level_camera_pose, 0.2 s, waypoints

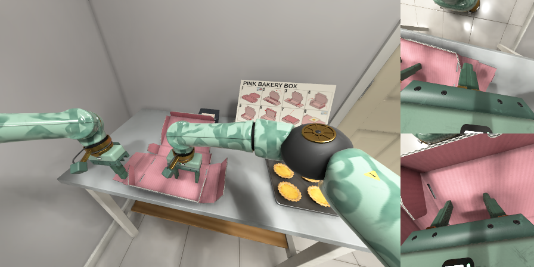R -52 442 306, 0 100 1, -97 0 23, 70. L -270 400 286, 20 98 -6, -95 21 24, 0. Base. Head 12 37. Camera 457, 0 61 80, 100 0 0
R487611326500600501403500523070 L433600321520598494405521524000 B500500500 E500500

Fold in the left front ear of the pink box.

R487612326500600501403500523070 L439600324517598496405518524000
